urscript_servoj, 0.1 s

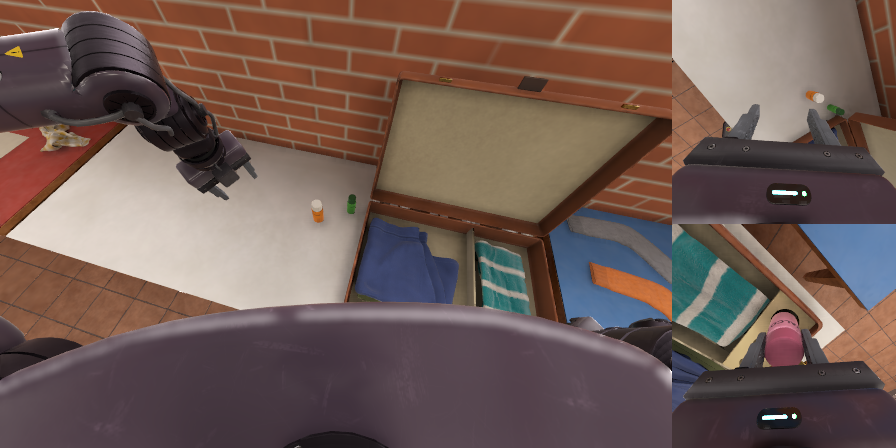R joints 90 132 -124 105 -57 -8 -58, 99 -565 111, 0 0 -100, -88 -47 0, 49. L joints 125 53 -116 125 -75 4 18, 452 204 357, 27 -1 -96, 60 -78 17, 69. Torso joints 840. Base. Camera 118 -4 753, 49 -2 -87, -4 -100 0
servoj([1.5747, 2.3121, -2.1574, 1.8392, -0.9985, -0.1481, -1.0064]) # right
rq_move(142) # right
servoj([2.1779, 0.9333, -2.0161, 2.1747, -1.3091, 0.0700, 0.3161]) # left
rq_move(95) # left
set_torso([0.840])
set_base([0.000, 0.000, 0.0000])

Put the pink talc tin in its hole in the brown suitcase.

servoj([1.5792, 2.3049, -2.1720, 1.8288, -0.9866, -0.1480, -1.0096]) # right
rq_move(153) # right
set_base([0.000, 0.000, 0.0004])
